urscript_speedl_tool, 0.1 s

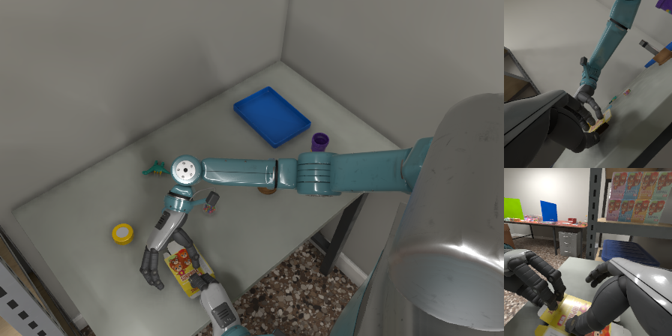R -107 910 409, 32 78 -54, -81 -7 -58, 73, tips 16 3 125, 21 90 125, 4 91 125. L -51 916 378, -42 69 59, 40 72 -57, 13, tips 15 -33 124, 21 -61 125, 4 -61 125. Base. Camera 940, 5 79 61, 100 -6 0

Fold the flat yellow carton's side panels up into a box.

speedl(in_tool([0.000, 0.000, 0.000, 0.00, 0.00, 0.00]), a=5) # right
rq_move(61) # right
set_thumb([0.000, 0.000, 0.000]) # right
set_index([0.000, 0.000, 0.000]) # right
set_middle([0.000, 0.000, 0.000]) # right
speedl(in_tool([-0.003, -0.009, 0.007, 0.00, 0.00, 0.00]), a=5) # left
rq_move(220) # left
set_thumb([0.000, 0.000, 0.000]) # left
set_index([0.000, 0.000, 0.000]) # left
set_middle([0.000, 0.000, 0.000]) # left
set_base([0.000, 0.000, 0.00])
